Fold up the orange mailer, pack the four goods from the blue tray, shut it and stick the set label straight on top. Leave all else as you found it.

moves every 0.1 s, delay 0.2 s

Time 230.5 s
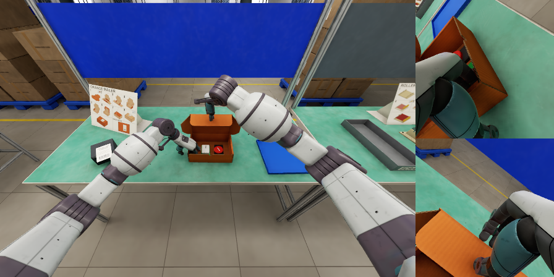C545 R504605399497598518484481597028t521535653i530583654m505583654e606596311 L471665381489597521401489502050t522477653i530407655m506407655e392624282 E500545

hold
R500502502i500501500
hold
hold
R500501502
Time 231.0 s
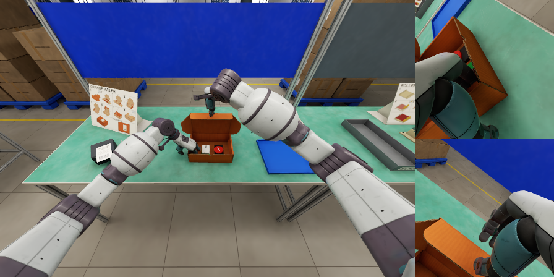C545 R504598398497598521484479596029t521533653i530583654m505583654e606594311 L471665381489597521401489502050t522477653i530407655m506407655e392624282 E500545

R501501503
hold
R501501502
hold
hold
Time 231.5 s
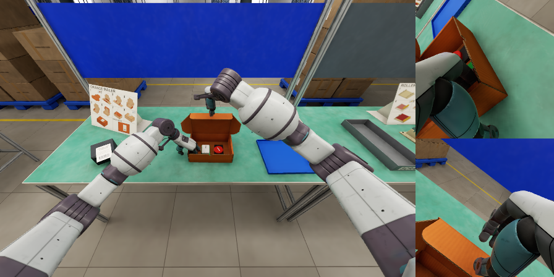C545 R505598398497598521484479596030t521533653i530583654m505583654e606594312 L471665381489597521401489502050t522477653i530407655m506407655e392624282 E500545

R524499502499492509500t500498500i500502500m500502500 L498486498501499497500t500501500i501493500m500499499
R548496503497485517500t500494500i500505500m500505500 L496464495502499492500t500504500i501489500m500495500
R563493502497482521500t500491500i500508500m500509500e564498453 L496448494504500489500t500506500i500495499m500494500
R562491501497482522500t500489500i500510500m500511500 L494447492503500488500i499500500
R560493502497482522500t500489500i500511500m500511500e539505458 L480455494497495488500
R556495504497482522500t500492500m500508500e514524467 L466463499491491488500i500503500
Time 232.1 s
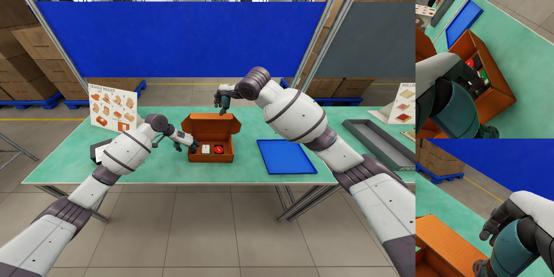C545 R522596398471595514469477592042t521527653i530589654m505589654e629594294 L470650379501597525400501501061t522481653i530398655m506402655e385622277 E500545

R553503507497482522500i500505500e496534477 L456474503487488488500
R550514508498482522500e489530486 L453480507484486488500
R540528508503488518500 L460481515484484486500
R527542508508495512500 L471479522485482484500
R515553509510499508500 L481481526485481482500
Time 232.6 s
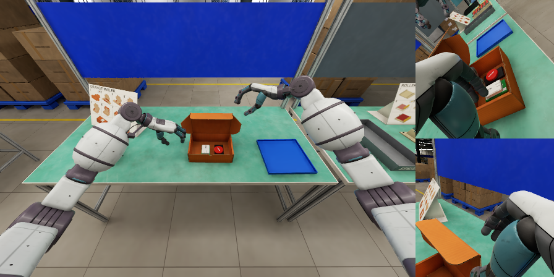C545 R549596400436577496452464580061t521517653i530599654m505599654e630607282 L451632379520598508405521479062t522483653i530401655m506401655e378617274 E500545

R509550509510500507500 L487480531486480481500
R504533506506500504500 L491481533487480481500
R501513502 L493481533487480481500
R500501500 L497482531488481481500
L503487527489482481500
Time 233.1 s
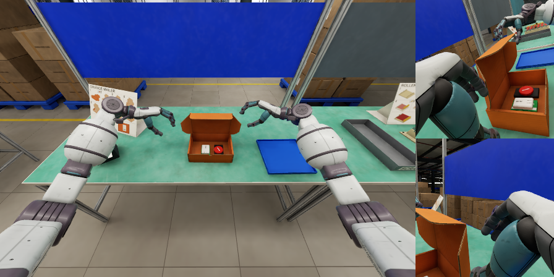C545 R555616404426568505456447572061t521517653i530599654m505599654e622620276 L444621394552585496430540440062t522483653i530401655m506401655e383618278 E500545

L522496519498490485500
L537504511507498490500
L530506505508501495500
hold
hold
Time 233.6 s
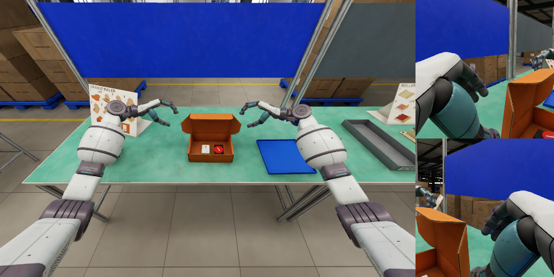C545 R555617404427568504456447572061t521517653i530599654m505599654e622620277 L455616405573568502455551427062t522483653i530401655m506401655e394626280 E500545

hold
hold
hold
R502501500 L502500500
R501500499
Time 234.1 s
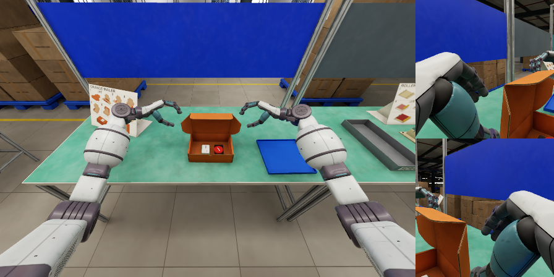C545 R555617404427568504456447572061t521517653i530599654m505599654e622620277 L455617405574568503455553428062t522483653i530401655m506401655e394626280 E500545

L501500499
hold
hold
hold
R482504506498503500500 L519504506498497500500
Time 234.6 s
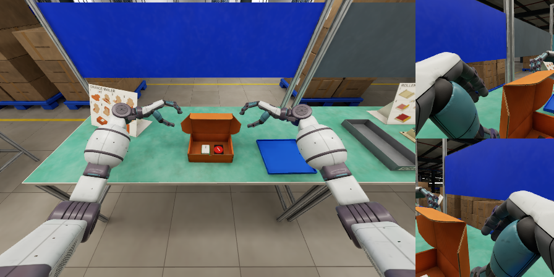C545 R555617404427568504456447572061t521517653i530599654m505599654e623620276 L456617405573568503455553428062t522483653i530401655m506401655e394626280 E500545

R464507510497505500500 L536507510497495500500
R459507507499504501500 L540508506499497499500
R466505501502502502500 L534505500502499498500
R468504495502502503500e491511494 L532504493502498498500
R471504490502503503500t501500501 L529504489502497497500t500498500
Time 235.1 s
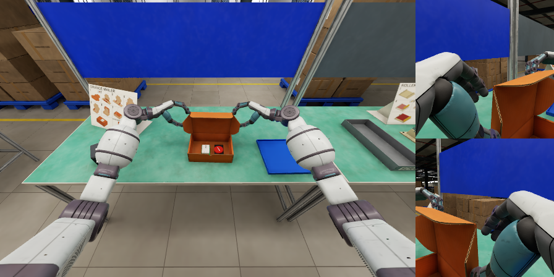C545 R540619406426567507460448575062t521517653i530599654m505599654e617623278 L471619407574567505458552425064t521485653i530401654m506401655e401629280 E500545

R480506483509498506500 L520506482508502493500t500496500i500501500
R489512477516491510500t503501501 L510510477516508490500t501494500i500503500m500501500
R497516476519487511500 L501515476520513489500t501490500i500506500m500503500
R500518477520485511500t503502500 L498517478520515489500t501486499i500509499m500504499
R501521480519483509500 L498521480519518490500t501490499i500507499
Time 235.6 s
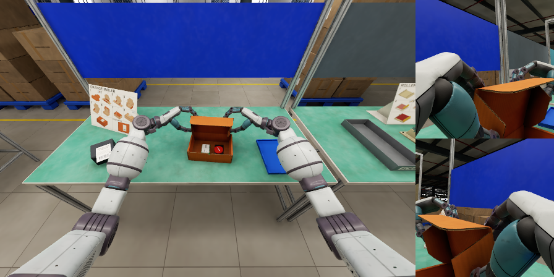C545 R532623398418556512461430560063t521516654i530599654m505599654e607635271 L479623398582556511460570441062t521484653i530400655m506402655e411639272 E500545

R502524483518481508500 L498524482518520492500t500495500i500505500m500503500
R503524488517481506500 L498524488517519494500i500505500m500503500
R502525492515482504500t499501500 L498526492515518496500t500501500i500504500m500502500
R501524496513483501500 L497525497513517498500i500503500
R502521500510485499500 L498522500510514500500t499502500i500501500m500499500
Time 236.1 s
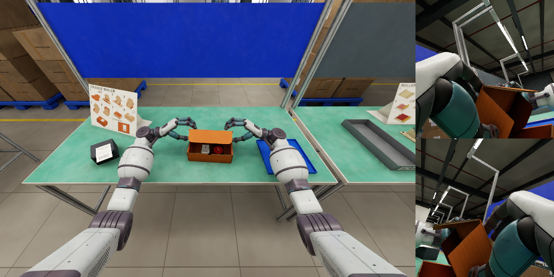C545 R533634389409542501459411520062t523517654i530599654m505599654e594637277 L478634389591542498459589481051t522477653i529404654m506407654e420638279 E500545

R502513501506491499500t498501500 L499513501506509501500t499502500
hold
R500502499t496498499 L500502499t499502500
Rt496496499 Li500502500
hold
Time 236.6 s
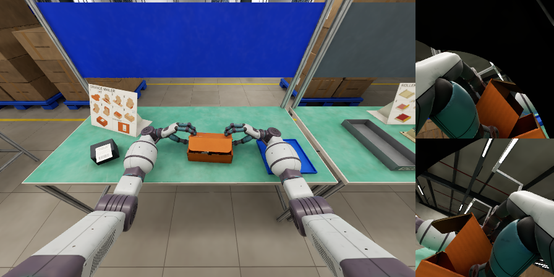C545 R533640388410543493457410505059t523520653i530599654m505599654e591632286 L477640389590542490457590495054t521479653i529403655m506406654e422632288 E500545

Rt497495500
R501501500
R510494494496506496500t497494501 L501502500
R522484487491514492500t497493501 L501504500
R522477480486517488500e547512445
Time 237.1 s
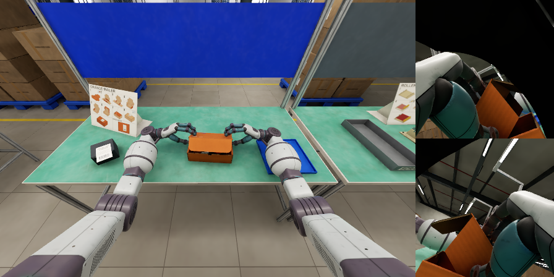C545 R535639387411545494454411509061t520517653i530599654m505599654e594633282 L477640389590543490457590495055t521480653i529403655m506406654e422632288 E500545

R513476477483517486500t501501500e550503449 L502501499
R503479478481517486500t502503500e548495457
R497481480480517487500
R494482483479518490500
R492484485479520493500
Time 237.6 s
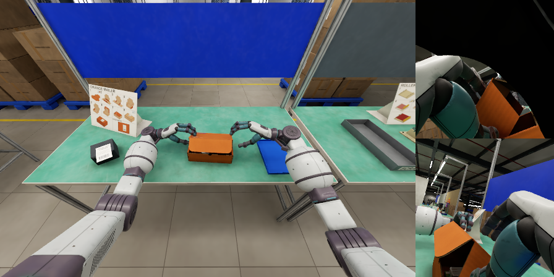C545 R540629377426567501443435550063t521516653i530599654m505599654e619633259 L477641389590543490457590495054t521479653i529402655m506406654e422632289 E500545

R489487487480520495500
R484489489481519496500e522484493
R474494493488519500500e500503493
R460501498497519504500e477525488
R454508501503517506500e461538485
